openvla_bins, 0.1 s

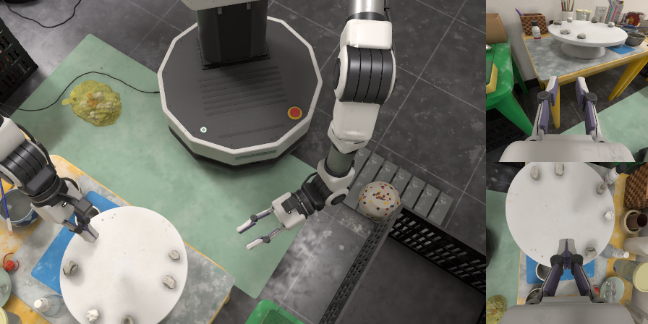R -318 150 921, 33 69 64, -44 72 -54, 0. L 12 170 1021, -85 52 4, -49 -82 31, 31. Camera 1073, -1 -36 -93

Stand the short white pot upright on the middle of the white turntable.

132 133 128 132 141 134 0 128 128 128 128 128 128 81
